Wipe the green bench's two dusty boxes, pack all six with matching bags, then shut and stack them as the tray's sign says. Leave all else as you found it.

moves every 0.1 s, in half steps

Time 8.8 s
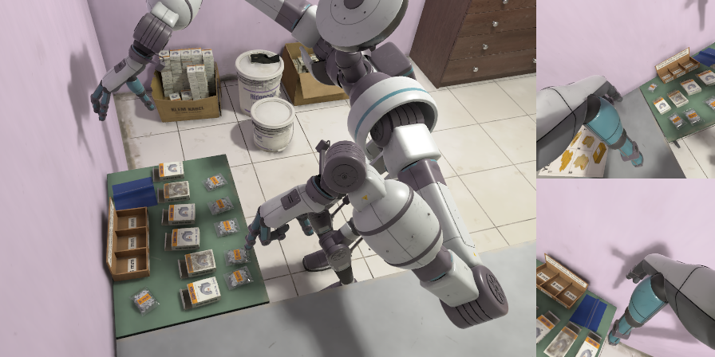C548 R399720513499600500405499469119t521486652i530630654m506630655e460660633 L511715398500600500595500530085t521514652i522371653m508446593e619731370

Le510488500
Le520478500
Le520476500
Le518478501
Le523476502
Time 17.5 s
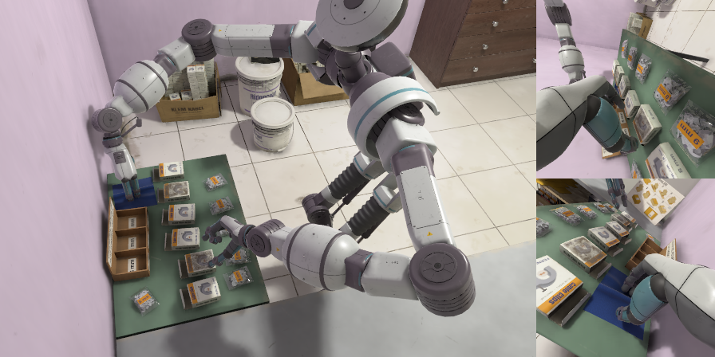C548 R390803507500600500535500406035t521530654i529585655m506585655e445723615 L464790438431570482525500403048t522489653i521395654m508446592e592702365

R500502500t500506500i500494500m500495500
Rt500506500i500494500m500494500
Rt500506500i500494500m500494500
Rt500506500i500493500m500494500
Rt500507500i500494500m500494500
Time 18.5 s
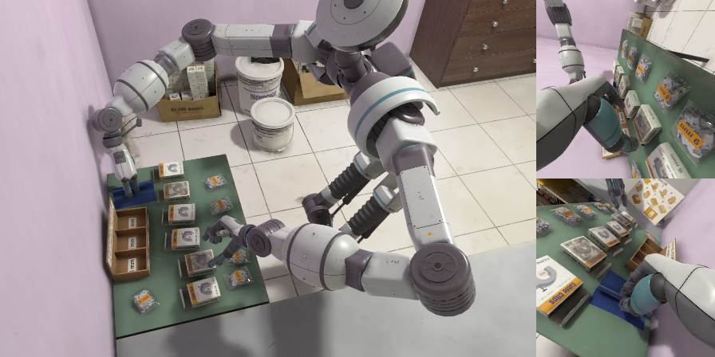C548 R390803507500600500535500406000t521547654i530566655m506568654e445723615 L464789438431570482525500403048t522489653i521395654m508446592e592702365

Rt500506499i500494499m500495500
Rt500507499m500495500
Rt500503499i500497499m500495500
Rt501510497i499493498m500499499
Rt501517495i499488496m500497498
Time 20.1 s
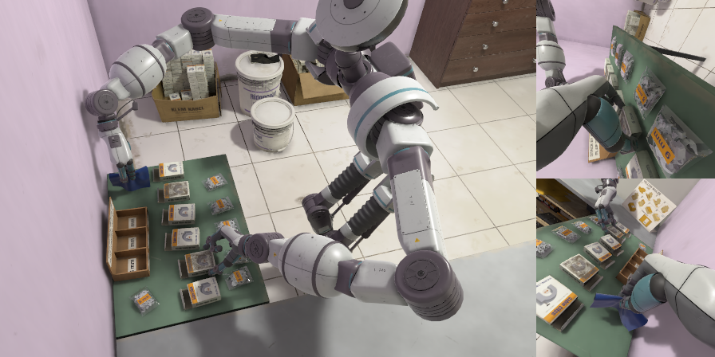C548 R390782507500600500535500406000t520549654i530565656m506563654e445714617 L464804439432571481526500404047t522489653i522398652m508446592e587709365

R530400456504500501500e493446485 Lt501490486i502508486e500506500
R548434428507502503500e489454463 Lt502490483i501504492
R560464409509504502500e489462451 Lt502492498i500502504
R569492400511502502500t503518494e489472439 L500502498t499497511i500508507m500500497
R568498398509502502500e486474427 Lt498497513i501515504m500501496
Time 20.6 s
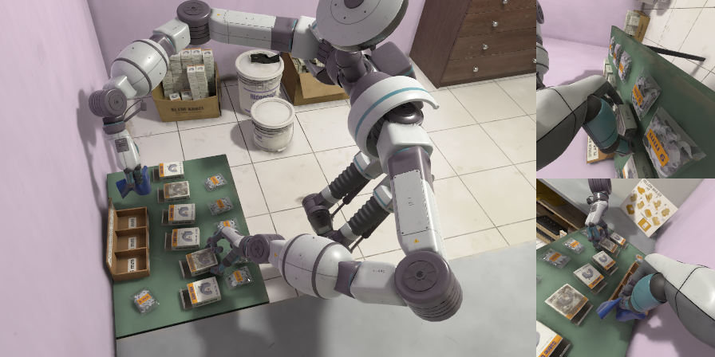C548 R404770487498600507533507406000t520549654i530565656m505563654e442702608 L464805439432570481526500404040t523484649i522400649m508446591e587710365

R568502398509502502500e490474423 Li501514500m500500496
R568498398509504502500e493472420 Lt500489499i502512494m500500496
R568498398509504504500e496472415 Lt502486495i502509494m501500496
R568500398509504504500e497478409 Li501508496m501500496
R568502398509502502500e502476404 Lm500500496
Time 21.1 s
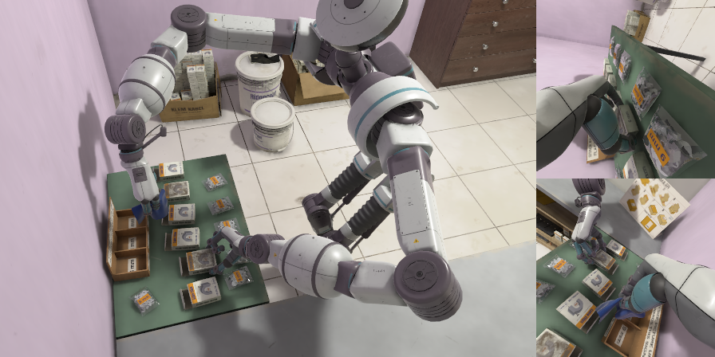C548 R421770461496599516530516406000t520549654i530565656m505563654e441696586 L464805439432570481526500404039t522483650i522402646m509446584e587710365

R568502398509502502500e507476397
R566494396507502505500e513472394 Lt501490498m500500496
R569502400509504504500e517484393
R569500400509504504500e522484390
R568498398509502502500e530482389 Lm500498498
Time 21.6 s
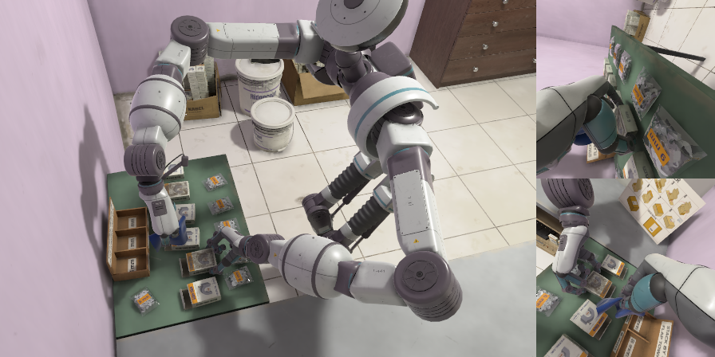C548 R438770436494597524527525407000t520549654i530565656m505563654e444690559 L464805439432570481526500404040t522484649i522402646m509446580e587710365

R568504398509502502500e535490384
R565510402507502505500e537502393
R555542425507502505500e526550420
R538568452e511590451
R516590501e492614500
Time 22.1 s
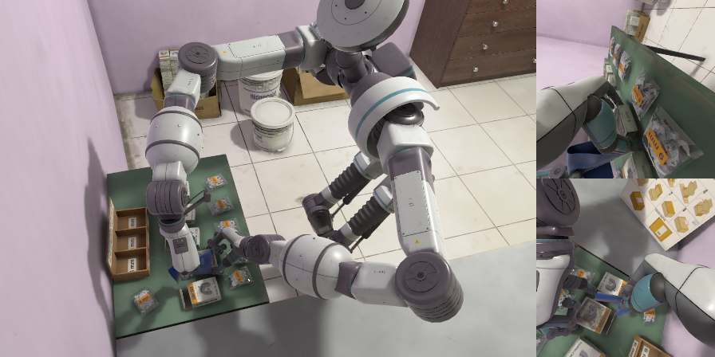C548 R452779417492595530525531408000t520549654i530565656m505563654e451698536 L464805439432570481526500404041t522484649i522402646m509444578e587710365

R501586536e481588540
R492574556
R494560554 Li502511497
R495546548500500500500
R493536540
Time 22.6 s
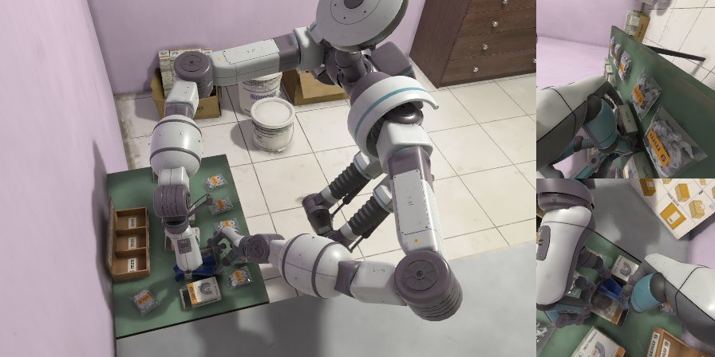C548 R451795429492595529525530408000t520549654i530565656m505563654e447713546 L464804439432570481526500404041t522484649i523403645m509444578e587710365

R493520526
Lt501488498
hold
hold
hold
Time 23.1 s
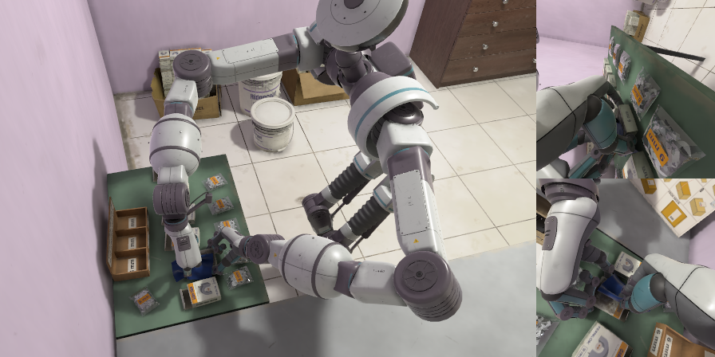C548 R450796431492595529525530408000t520549654i529565655m505563654e446714549 L464805439432570481526500403040t522484648i523402645m509444578e586710365

R500508502
hold
L500496498
hold
hold
hold
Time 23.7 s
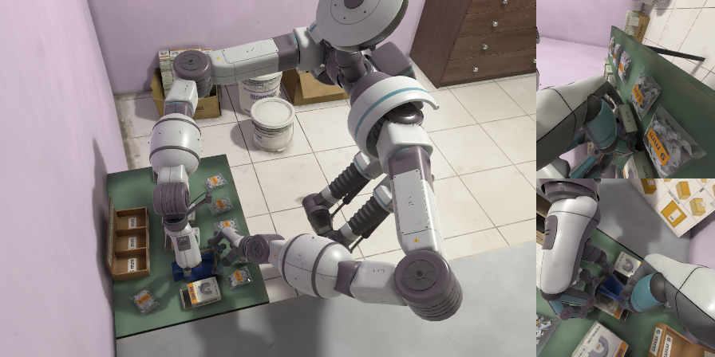C548 R450796431492595529525530408000t520549654i529564655m505563654e446714549 L464804439431570481526500403040t522484648i523402645m509444578e586709365

R506508487e505496483
R508506480
R503506504
R491506540
R482506565
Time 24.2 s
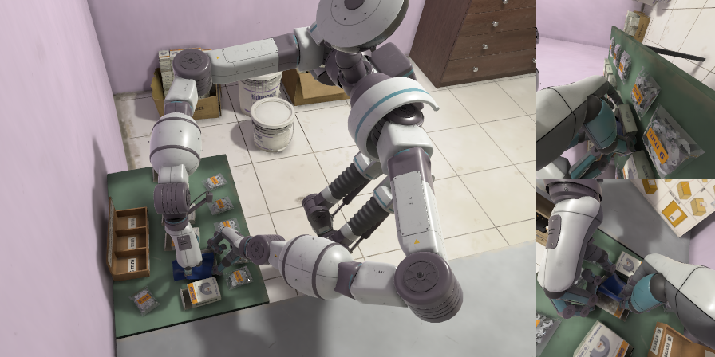C548 R450796434492595529525530408000t520549654i529564655m505563654e446713550 L464804439431570482526500403040t521484648i523402645m509444578e586709365

R482506566e484494556
R496506545
R509506517
R519508480
R519506452
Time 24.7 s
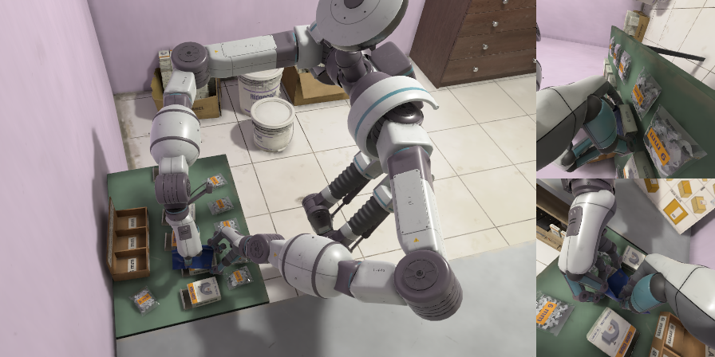C548 R450796439492595529525530408000t520549654i529564655m505563654e444712558 L464804439432570481526500403040t521484648i523402645m509444578e586709365

R520506435
R520508435e520504433
R521508459
R519506490
R506506529
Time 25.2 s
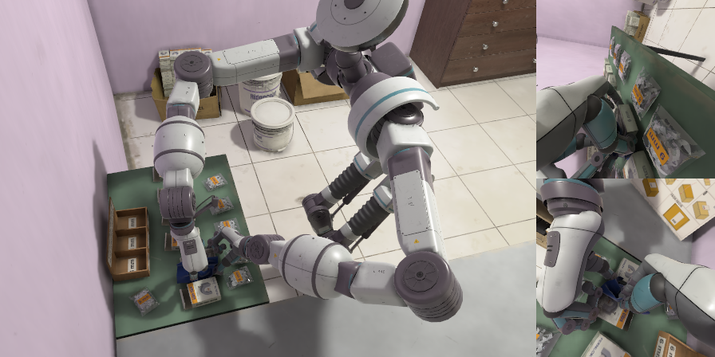C548 R455796429492595529525530408000t520549654i529564655m505563654e447712546 L464804439431570482526500403040t522484648i523402645m509444578e586709365

R492506554
R482508568
R484508566e484494558
R497508547
R512508518
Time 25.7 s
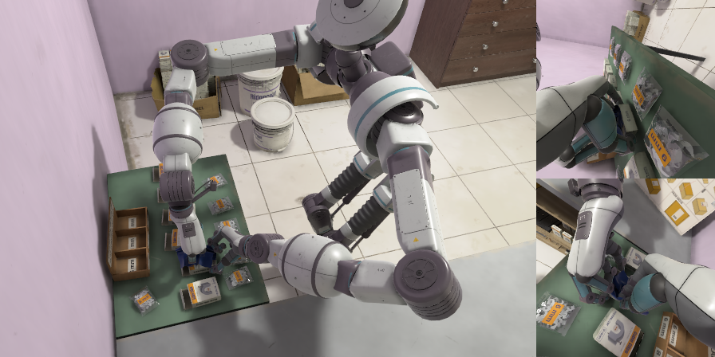C548 R452796442492595529524530408000t520549654i529564655m505563654e443711560 L464804439432570481526500403040t522483648i523401645m509444578e586709365

R521508482
R521508451
R520508435e518504432
R519508437
R519506462i500488496
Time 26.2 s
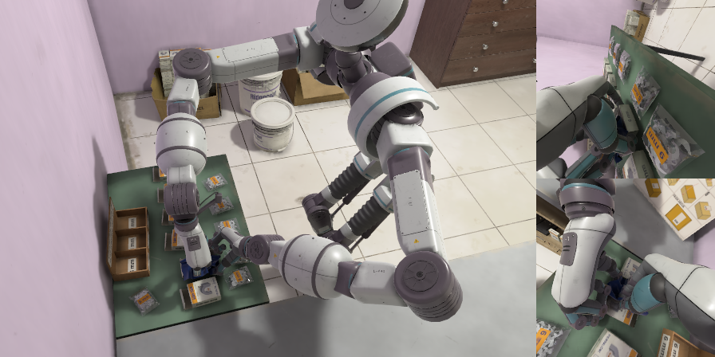C548 R457796430493595530525531408000t520548654i529564655m505563654e446712549 L464805439432570481526500404041t523484648i523402645m509444578e587709365

R519506492
R507506527
R494506552
R484506566t502518494e483494560
R484508566e484492558
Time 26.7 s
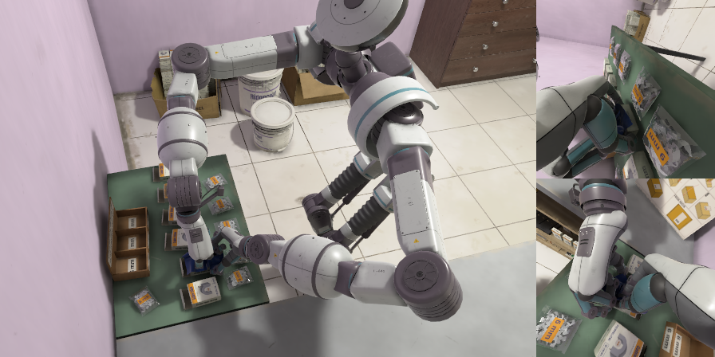C548 R457796439492595529525530408000t520549654i531564655m505563654e444711555 L464804439432570481526500404040t523484648i523402645m509444578e587710365

R494508546
R508508519
R516506479
R519506450
R518506435
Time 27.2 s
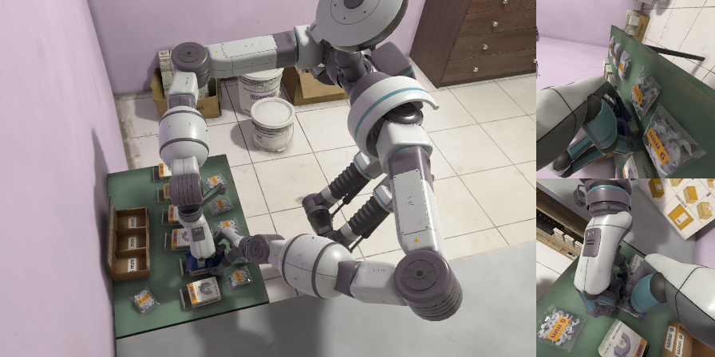C548 R459796437493595529525530408000t520549654i531563655m505563654e444711556 L464805439432570481526500404041t523484648i523402645m509444578e587709365

R519506437e518504435
R517506460
R512504490
R499504527
R489504551
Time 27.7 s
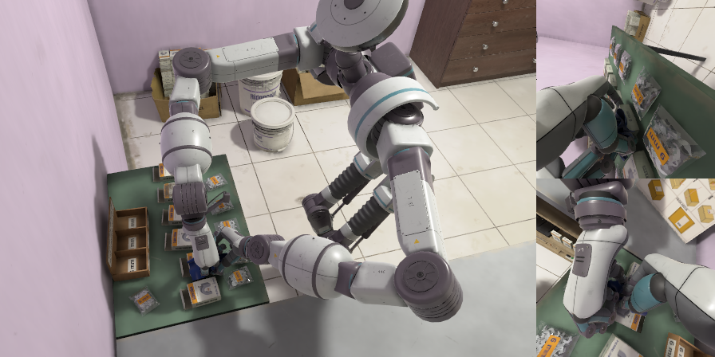C548 R462796434492595529525530408000t520549654i531564655m505563654e446711550 L464804439431570482526500403041t524484648i523402645m509444578e587710365

R482506566e483492560
R484504564 Lt499488498
R487496537 Lt500492500i500507501m500501503
R491484506 Lt495497502i499503505m500501505
R477460476 Lt495502504i498495509m500501507
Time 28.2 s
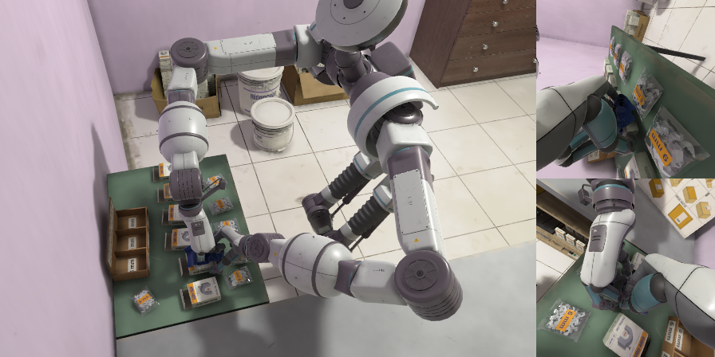C548 R458794442492595529525530408000t520549654i531564655m505563654e443710560 L464804439431570481526499404042t520485650i522401649m509445582e587709365

R456434463 Lt497504504i499497507m500501511
R439424487e501464494 Lt497504502i499494504m500501510
R431430521e495466525 Lt502503501i500497501
R433438543e491470540 Lt504502501
R447452543e493480538
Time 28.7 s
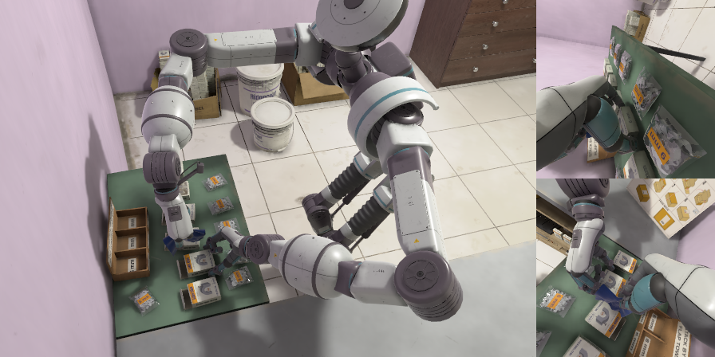C548 R443777444492595529525530408000t520549654i531564655m505563654e442703562 L464804439431570481526500403049t521489653i521394655m509446593e587709365

R468474524 Lt501500500i500501500
hold
hold
R502500500
hold
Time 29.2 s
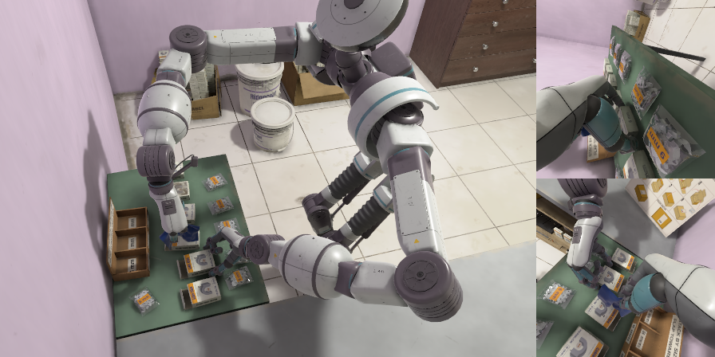C548 R441775446492595530525531408000t520549654i531564655m505563654e442701565 L464804439432570481526500404048t521489653i521395655m509446593e587709365

hold
R500500500
hold
R502500498 L500502500
R502500498
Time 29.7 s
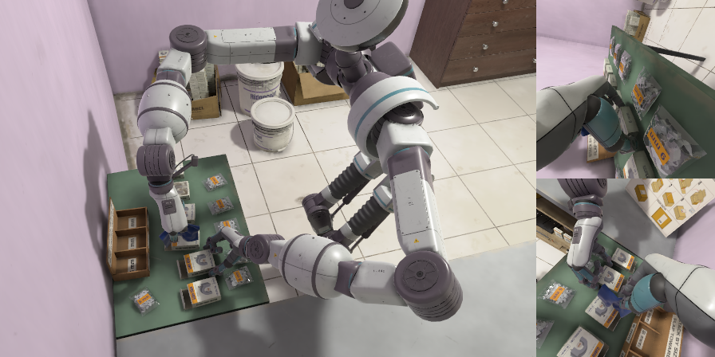C548 R441775446492595530525531408000t520549654i531564655m505563654e442701565 L464804439432570481526500404048t521489653i521395655m509446593e587709365

hold
hold
hold
hold
R492482522
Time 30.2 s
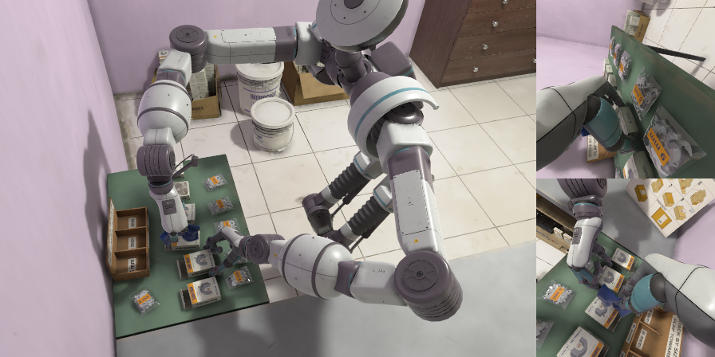C548 R441775446492595530525531408000t520549654i531564655m505563654e442701565 L464804439432570481526500404048t521489653i521395655m509446593e587709365

R483466550500502500500 L500496500
R471470585e491480583 L500468502e508482499
R466490610e493488603 L498438511t500502500i500498500e508466499
R460500623502504500500e495496615 L482434546502502498500e472468503
R459500626e502500618 L464456588501504494500e418478505
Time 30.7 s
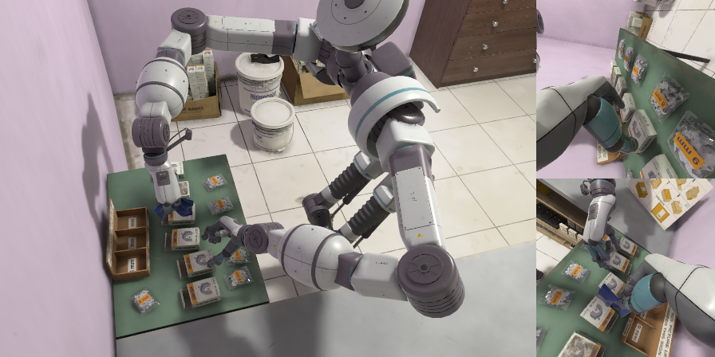C548 R433770470492595530522531407000t520549654i531564655m505563654e440698586 L462794444432571482525500403050t521491653i521394655m509446593e586704365

R457504628502504498500e508504619 L453480617500504492500e374488513
R455504629e514502617 L448488624502504491500e358484525
R457504628500504498500e519504614 L450492623502504491500e352480536
R461500625e525502611 L450492623503504493500
R461498625502504500500e527504603 L452490625501504494500
